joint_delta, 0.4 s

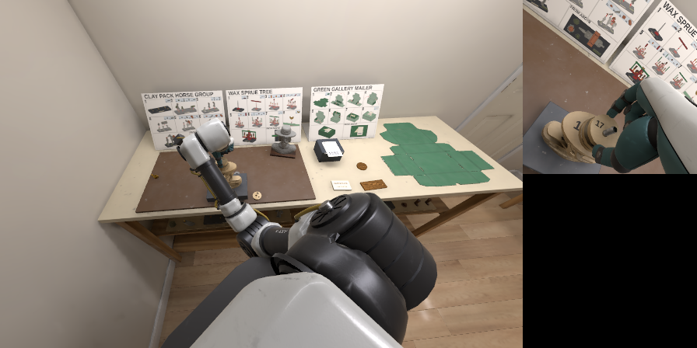R joints 25 -1 110 -23 -103 29, 492 -284 213, 2 3 -100, 78 -63 -1, 25, tips 15 19 125, 15 74 125, 6 45 63, -11 43 56, -22 42 51. Torso joints 446. Base. Head -45 50. Camera 46 -58 694, 45 -45 -77, -71 -71 0

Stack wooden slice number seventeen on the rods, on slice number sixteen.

R490501495502514506503t500496500i500503500m500500500r501499500l501499501 B500500500 E500500
